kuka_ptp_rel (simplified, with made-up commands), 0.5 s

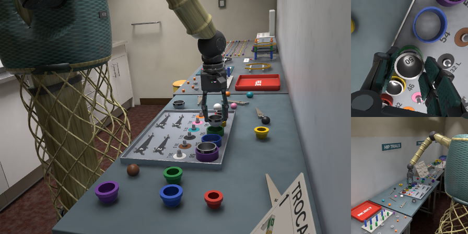R joints 113 28 26 102 -73 -36 129, 717 -237 87, 0 0 -100, -97 -26 0, 47. Torso joints 820. Base. Camera 920 -1125 431, -34 87 -35, 94 33 -9

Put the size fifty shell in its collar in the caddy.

PTP_REL {A1 -0.26, A2 -0.42, A3 -0.07, A4 0.22, A5 -0.51, A6 0.38, A7 0.90}
GRIP(37.5)
